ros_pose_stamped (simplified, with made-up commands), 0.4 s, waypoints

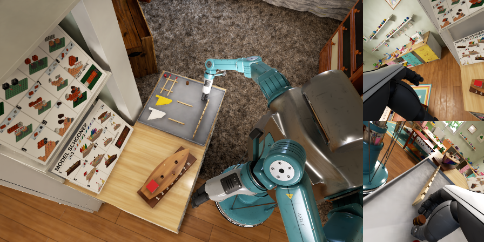R 140 -597 27, -1 -1 -100, 66 75 -1, 28, tips 15 26 125, 21 68 125, 4 68 125. L 448 71 670, 0 0 -100, -100 0 0, 96, tips 15 12 123, 21 -106 124, 4 -106 125. Base. Camera 568 146 1273, -15 -44 -88, -95 33 0
right_pose: {position: {x: 0.1403, y: -0.5971, z: 0.0272}, orientation: {x: -0.352, y: -0.936, z: 0.005, w: 0.002}}
right_gripper: {position: 0.0275}
right_thumb: {thumb_x: 0.0149, thumb_y: 0.0257, thumb_z: 0.1246}
right_index: {index_x: 0.0211, index_y: 0.0680, index_z: 0.1250}
right_middle: {middle_x: 0.0043, middle_y: 0.0685, middle_z: 0.1251}
left_pose: {position: {x: 0.4480, y: 0.0707, z: 0.6702}, orientation: {x: 0.707, y: -0.707, z: -0.001, w: 0.002}}
left_gripper: {position: 0.0960}
left_thumb: {thumb_x: 0.0152, thumb_y: 0.0120, thumb_z: 0.1231}
left_index: {index_x: 0.0212, index_y: -0.1057, index_z: 0.1242}
left_middle: {middle_x: 0.0041, middle_y: -0.1062, middle_z: 0.1253}
base: {forward: 0.0000, left: 0.0000, turn_left: 0.000}

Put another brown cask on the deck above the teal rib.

right_pose: {position: {x: 0.1404, y: -0.5972, z: 0.0273}, orientation: {x: -0.352, y: -0.936, z: 0.005, w: 0.002}}
right_gripper: {position: 0.0151}
right_thumb: {thumb_x: 0.0149, thumb_y: 0.0336, thumb_z: 0.1247}
right_index: {index_x: 0.0211, index_y: 0.0623, index_z: 0.1251}
right_middle: {middle_x: 0.0043, middle_y: 0.0618, middle_z: 0.1251}
